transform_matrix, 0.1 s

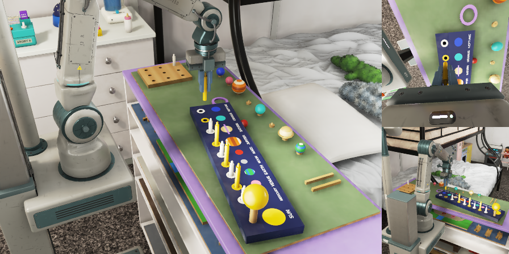R 454 5 152, -1 1 -100, 98 -20 -1, 11. Base. Camera -49 -999 754, 34 76 -56, 91 -42 -1
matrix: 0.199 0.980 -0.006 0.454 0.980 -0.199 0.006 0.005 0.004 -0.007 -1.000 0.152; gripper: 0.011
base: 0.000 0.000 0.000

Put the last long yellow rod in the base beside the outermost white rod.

matrix: 0.200 0.980 -0.007 0.452 0.980 -0.200 0.001 -0.002 0.000 -0.007 -1.000 0.134; gripper: 0.000
